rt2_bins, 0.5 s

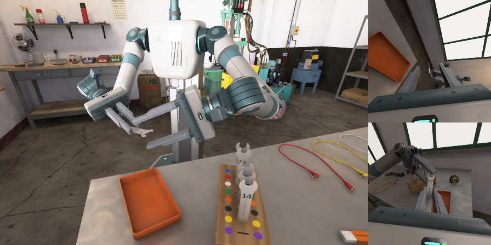R 700 169 183, 33 90 -28, 88 -40 -25, 19. L 732 233 195, 30 -87 -39, 8 -39 92, 64. Camera 1072 490 425, -82 -36 -44, -39 92 -1

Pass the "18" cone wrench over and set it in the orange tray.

0 160 162 87 80 122 120 255 106 188 155 128 128 128 127
